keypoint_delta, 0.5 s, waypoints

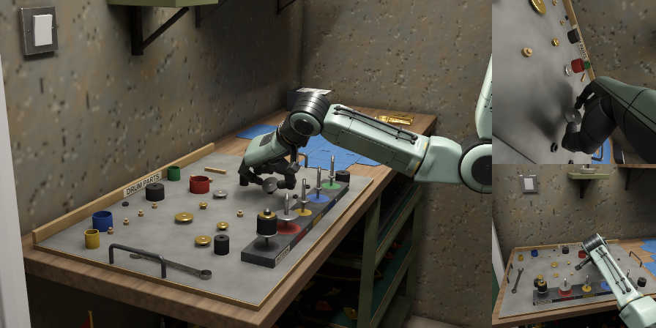R 65 482 1317, 23 85 48, -90 0 43, 20, tips 23 29 129, 23 82 131, 8 53 77, -14 51 68. Base. Camera 514, 0 31 95, 100 -1 0

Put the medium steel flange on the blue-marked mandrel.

R547429491459520478482520457t500505499i501493498m500501499r500500499 B500500500
